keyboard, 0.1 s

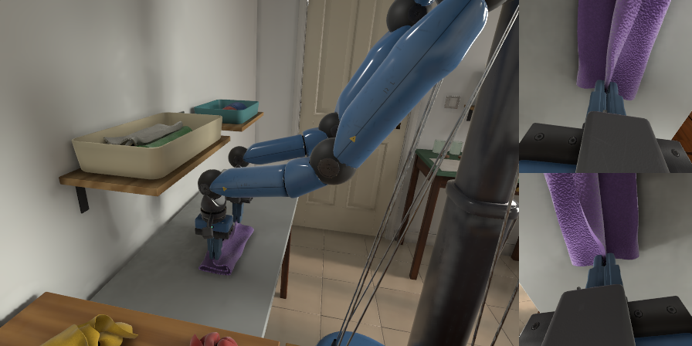R -65 524 936, -3 100 -5, -98 -2 22, 4. L -116 523 728, 0 100 5, 98 2 -22, 5. Base. Camera 577, 1 35 94, 100 -2 0

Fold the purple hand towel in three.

R> a2 f4 w1 z3 L> a2 f4
